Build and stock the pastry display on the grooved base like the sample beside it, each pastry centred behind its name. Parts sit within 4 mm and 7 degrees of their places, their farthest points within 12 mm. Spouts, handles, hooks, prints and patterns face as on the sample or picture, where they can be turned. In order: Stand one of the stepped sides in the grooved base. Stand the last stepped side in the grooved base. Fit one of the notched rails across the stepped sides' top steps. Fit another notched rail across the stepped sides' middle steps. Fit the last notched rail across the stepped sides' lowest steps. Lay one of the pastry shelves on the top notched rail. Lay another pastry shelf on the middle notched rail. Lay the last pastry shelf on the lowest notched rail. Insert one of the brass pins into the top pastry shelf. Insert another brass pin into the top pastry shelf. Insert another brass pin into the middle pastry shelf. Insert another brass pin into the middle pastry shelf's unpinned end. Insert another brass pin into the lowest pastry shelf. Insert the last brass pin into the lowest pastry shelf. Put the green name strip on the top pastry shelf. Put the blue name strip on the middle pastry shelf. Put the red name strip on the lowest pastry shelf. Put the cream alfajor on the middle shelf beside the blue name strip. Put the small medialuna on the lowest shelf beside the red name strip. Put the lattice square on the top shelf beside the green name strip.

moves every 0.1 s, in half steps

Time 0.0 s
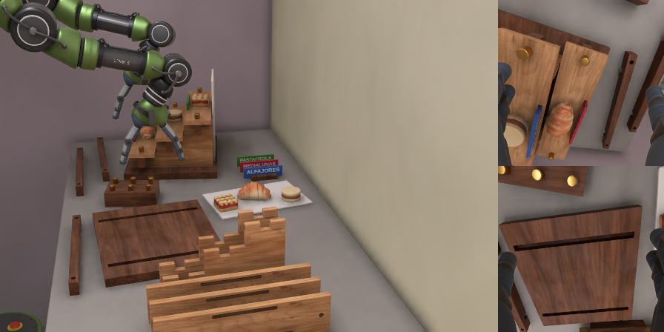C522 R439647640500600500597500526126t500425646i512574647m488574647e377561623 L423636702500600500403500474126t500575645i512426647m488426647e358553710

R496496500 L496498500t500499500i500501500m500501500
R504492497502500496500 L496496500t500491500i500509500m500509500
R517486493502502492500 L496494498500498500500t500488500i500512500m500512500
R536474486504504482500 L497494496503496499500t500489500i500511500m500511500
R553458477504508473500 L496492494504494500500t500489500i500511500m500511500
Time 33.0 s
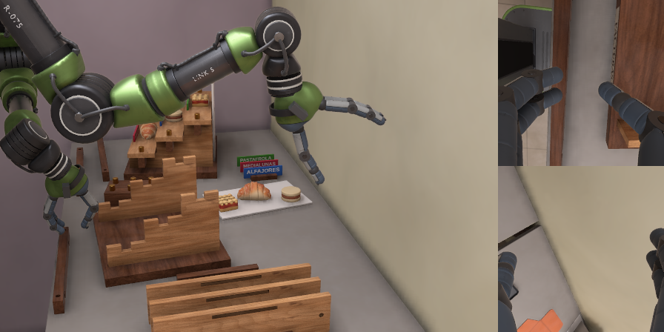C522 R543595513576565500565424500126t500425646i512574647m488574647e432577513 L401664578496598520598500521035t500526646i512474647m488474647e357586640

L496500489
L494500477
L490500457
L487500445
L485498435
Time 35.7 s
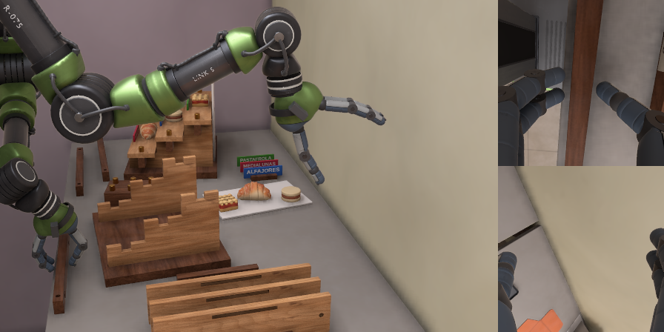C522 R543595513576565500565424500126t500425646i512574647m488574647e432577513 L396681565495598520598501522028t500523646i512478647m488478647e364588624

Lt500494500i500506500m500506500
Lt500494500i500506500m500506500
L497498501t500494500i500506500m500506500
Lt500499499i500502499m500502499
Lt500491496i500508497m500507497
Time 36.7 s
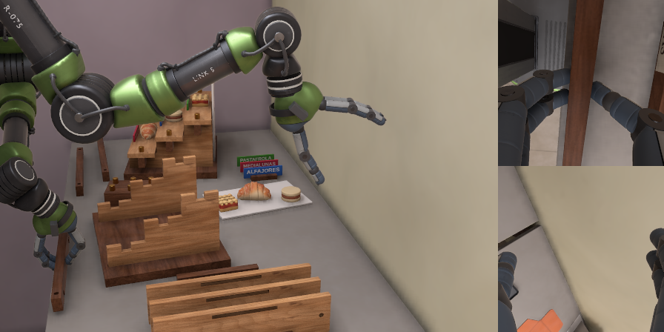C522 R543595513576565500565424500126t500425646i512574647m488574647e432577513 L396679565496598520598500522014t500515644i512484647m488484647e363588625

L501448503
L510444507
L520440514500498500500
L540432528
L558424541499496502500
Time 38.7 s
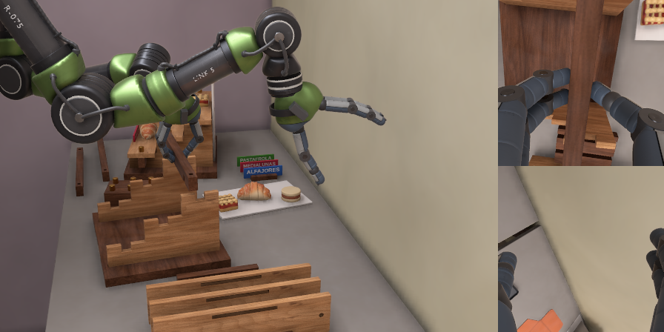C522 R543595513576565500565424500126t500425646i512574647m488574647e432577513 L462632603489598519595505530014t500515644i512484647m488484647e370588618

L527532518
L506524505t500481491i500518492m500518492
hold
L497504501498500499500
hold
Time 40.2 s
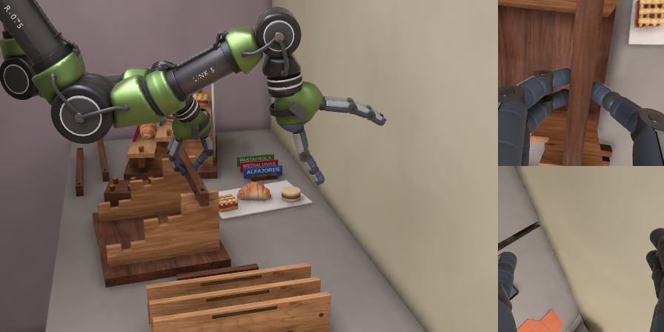C522 R543595513576565500565424500126t500425646i512574647m488574647e432577513 L465641606489597522595504530014t500515644i512484647m488484646e373587617

L497510501
L497508501
L497508501
L497508501498500499500
L497508501496500498500
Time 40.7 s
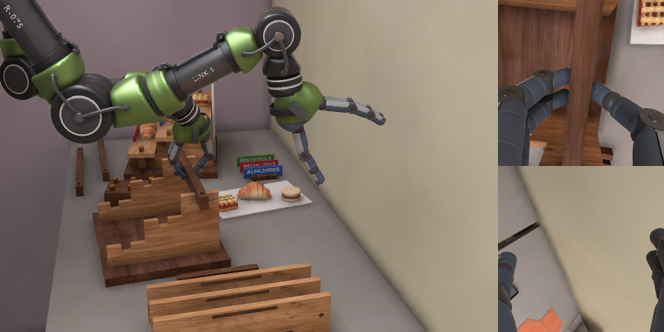C522 R543595513576565500565424500126t500425646i512574647m488574647e432577513 L465643606489597522595504530014t500515644i512484647m488484646e373587617

L497508501495500497500
L499510502
L499514502
L497516501
L497518501
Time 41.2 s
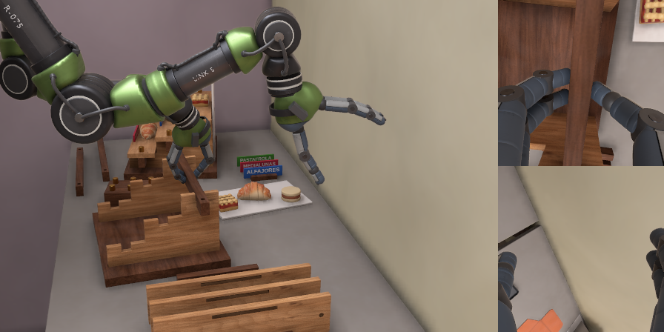C522 R543595513576565500565424500126t500425646i512574647m488574647e432577513 L465646606490597520595504530014t500515644i512484646m488484646e372588618

L497516501
L499512502
L499504502
L499500502
L499498502
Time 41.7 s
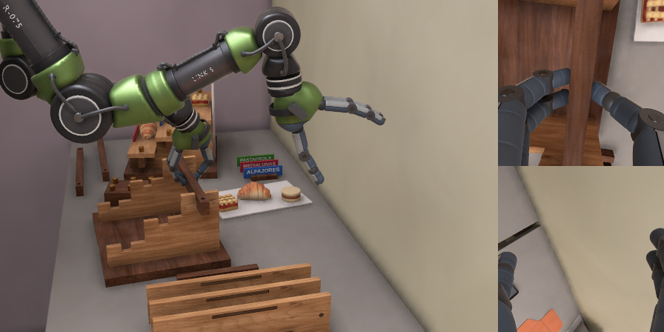C522 R543595513576565500565424500126t500425646i512574647m488574647e432577513 L465647606490598520595504530014t500515644i512484646m488484646e373588618

hold
Lt500482492
L497498501
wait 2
Lt500490497i500510497m500509497
Lt500499500i500501500m500501500
Lt500501500i500499500m500499500
Lt500502500i500497500m500498500
Lt500503499i500497499m500497499
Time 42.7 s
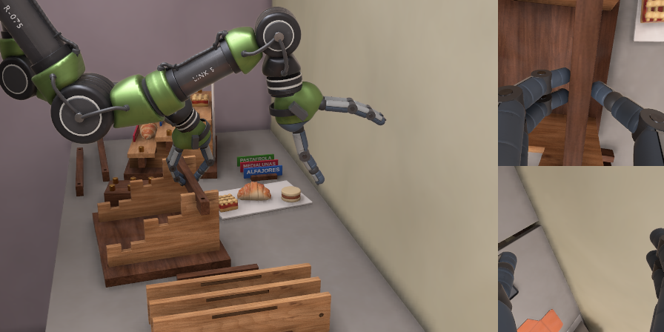C522 R543595513576565500565424500126t500425646i512574647m488574647e432577513 L465647606490598520595504530019t500517645i512482647m488482647e372588618

Lt500506500i500494500m500495500
Lt500506500i500495500m500495500
Lt500504501
Lt500502501
hold
Lt500501500
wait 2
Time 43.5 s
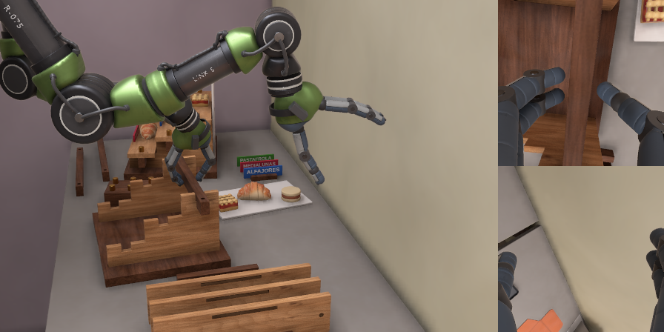C522 R543595513576565500565424500126t500425646i512574647m488574647e432577513 L465647606490598520595504530031t500525645i512476647m488476646e372588618

L499484497t500502500i500498500m500498500
L502466496
L505444504503500495500
L505430522508500488500
L500436555517498479500
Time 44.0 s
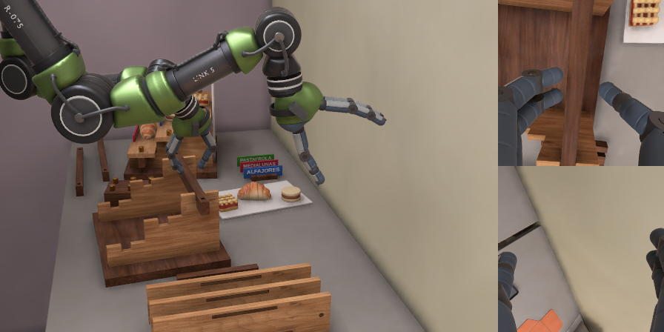C522 R543595513576565500565424500126t500425646i512574647m488574647e432577513 L467638607494597522595499530035t500527645i512474647m488475646e372588618

L495452589523498471500
L484468615526498466500
L481476626526498466500
L477478629526496466500
L479478630527496467500
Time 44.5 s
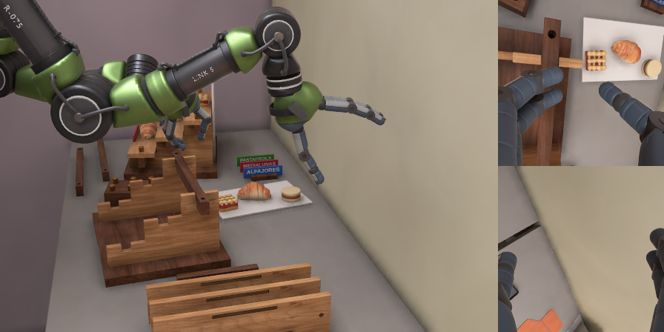C522 R543595513576565500565424500126t500425646i512574647m488574647e431577512 L464631632516591539591472530035t500527645i512474647m488474646e356588622

L483476630526494466500
L486474629525494468500
L491470629522494468500
L491468627522496468500
L493466628521496470500
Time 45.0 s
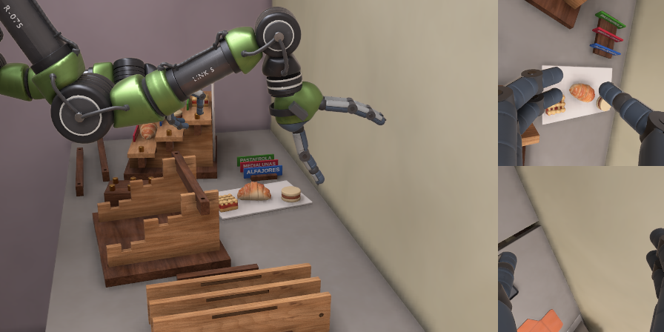C522 R543595513576565500565424500126t500425646i512574647m488574647e432577513 L463625660534577554580447526035t500527645i512474647m488474646e344586620

L490466626520498472500
L487466627519500474500
L481468626518502477500
L473474616515502483500
L468480602512502488500
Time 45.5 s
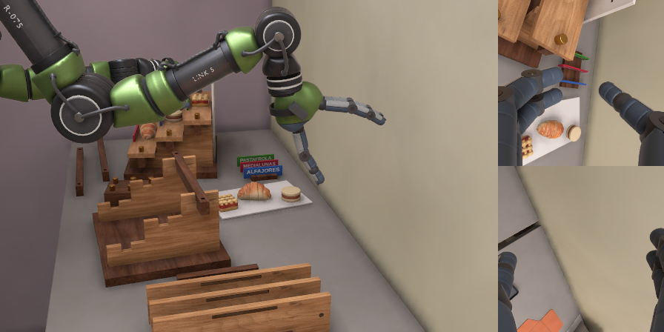C522 R543595513576565500565424500126t500425646i512574647m488574647e432577513 L460618687546563562570431518035t500527645i512474647m488474646e344585611

L462488588510504494500
L457494579
L450500571502506501500
L441508567500506504500
L425520563496506509500
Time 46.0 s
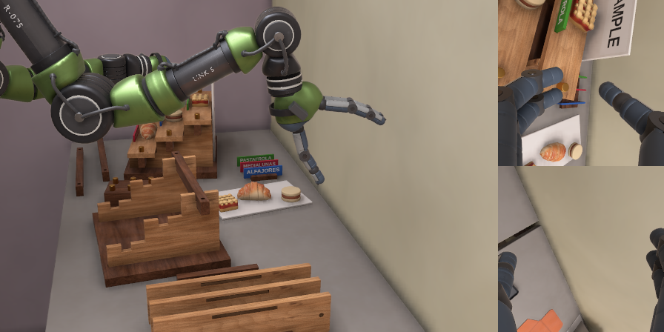C522 R543595513576565500565424500126t500425646i512574647m488574647e432577513 L450618703549562562571430514035t500527645i512474647m488474646e349585606

L407534559491506514500
L392546548486508520500
L385554535481508524500
L383560521477506524500
L381562511474504525500
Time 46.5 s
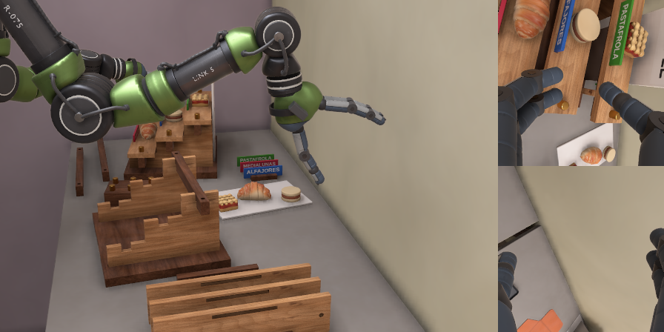C522 R543595513576565500565424500126t500425646i512574647m488574647e432577513 L427629711542575551581443517035t500527645i512474647m488474646e356586601

L384564501472504526500
L384566497471504528500
L385566493471504528500
L384566492468502529500
L385566490468504529500
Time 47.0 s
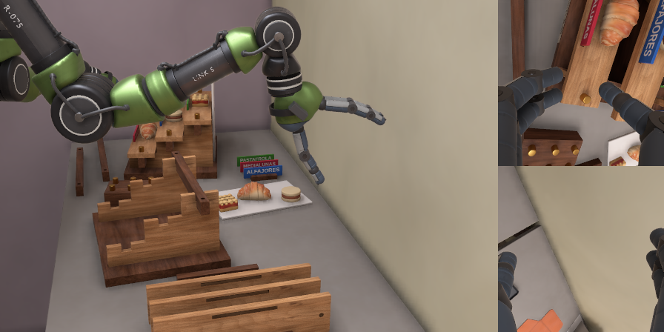C522 R543595513576565500565424500126t500425646i512574647m488574647e432577513 L403644710527591532590465524035t500527645i512474647m488474646e362586602

L385566493468504529500
L386568496468506529500
L391568500467506531500
L402564501468508529500
L415558501473508524500
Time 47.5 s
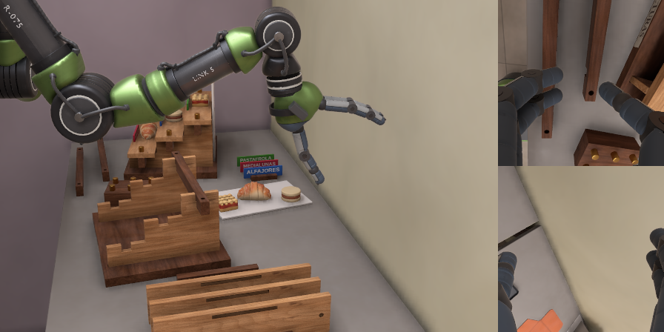C522 R543595513576565500565424500126t500425646i512574647m488574647e432577513 L379658709508599509596490525035t500527645i512474647m488474646e365588614

L436544498478508518500
L457532497484506514500
L477516498
hold
hold
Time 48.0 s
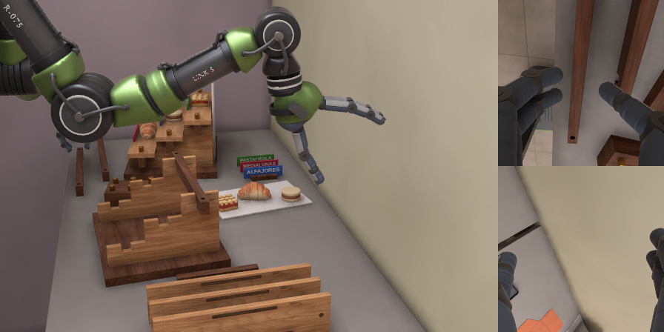C522 R543595513576565500565424500126t500425646i512574647m488574647e432577513 L372664708500600500597500523035t500527645i512474647m488474646e364588621

hold
hold
hold
L498500499
L498502499
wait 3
L498514499
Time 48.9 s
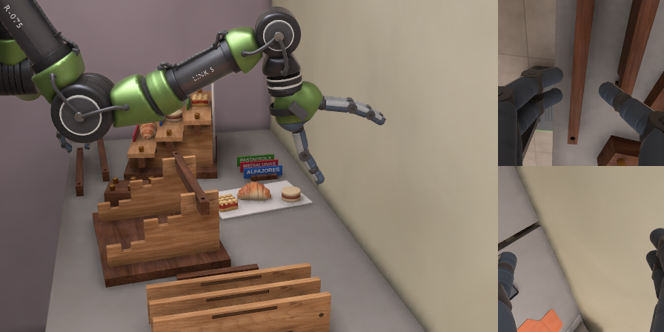C522 R543595513576565500565424500126t500425646i512574647m488574647e432577513 L372664708500600500597500523035t500527645i512474647m488474646e364588621

L498528499
L496546498
L496554500
L496558500
L497552501500500500500
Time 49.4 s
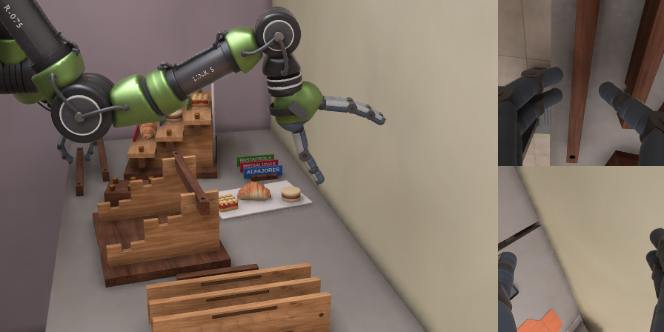C522 R543595513576565500565424500126t500425646i512574647m488574647e432577513 L372675708500600500597500523035t500527645i512474647m488474646e364588624

L498546499
L498536499
L498522499
hold
hold
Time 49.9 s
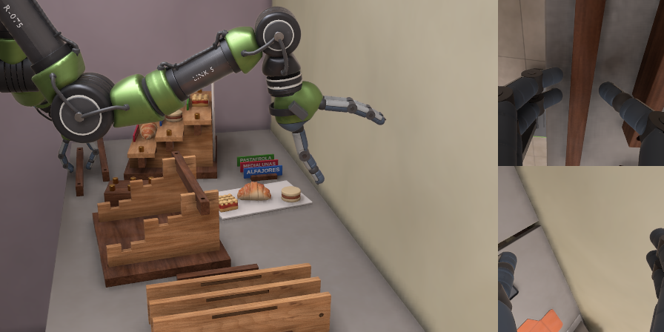C522 R543595513576565500565424500126t500425646i512574647m488574647e432577513 L372681708500600500597500523035t500527645i512474647m488474646e364588627

L498500499
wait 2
L498502499t500495500i500505500m500505500
L498506499
Li500505500m500505500
Lt500495500i500505500m500505500
